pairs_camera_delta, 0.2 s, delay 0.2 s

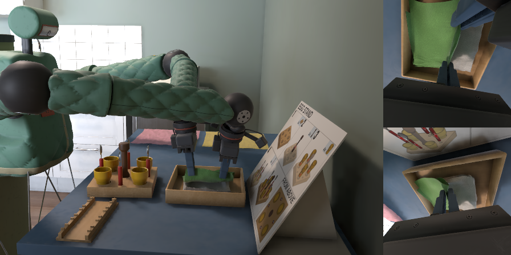R 92 131 1062, -13 86 50, -10 49 -87, 8. L 0 127 1074, 13 97 22, -9 23 -97, 3. Base. Camera 419, 2 -98 -22

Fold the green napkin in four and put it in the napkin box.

R: position x=-5 y=+22 z=-28 rotation rx=+3.0 ry=+0.1 rz=-0.6 grip=-1 | L: position x=-4 y=+21 z=-27 rotation rx=+2.7 ry=+0.0 rz=-0.1 grip=-2 | base forward=+0 left=+0 turn_left=+0.0
